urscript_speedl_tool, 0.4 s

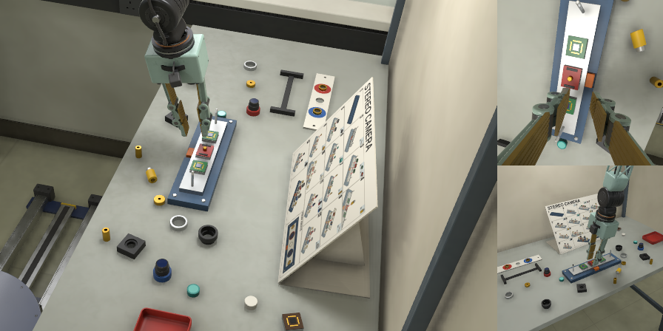R -61 956 1195, 19 98 8, -97 18 14, 38. Base. Camera 1851, 5 67 74, 100 -8 0

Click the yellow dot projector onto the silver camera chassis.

speedl(in_tool([0.036, 0.030, -0.009, 0.14, 0.12, -0.11]), a=5)
rq_move(200)
set_base([0.000, 0.000, 0.000])
